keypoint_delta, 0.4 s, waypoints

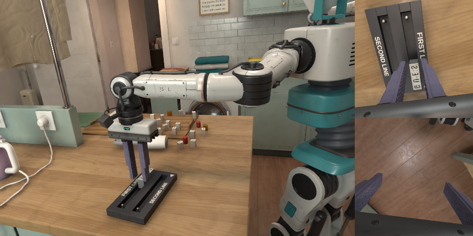R 699 259 1364, 0 100 0, -89 0 -46, 128. L -138 380 607, 0 100 0, -92 0 39, 30. Base. Camera 433, -3 34 94, 100 8 0

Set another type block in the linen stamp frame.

R500500500 L620486601505499512492499490 B500500500
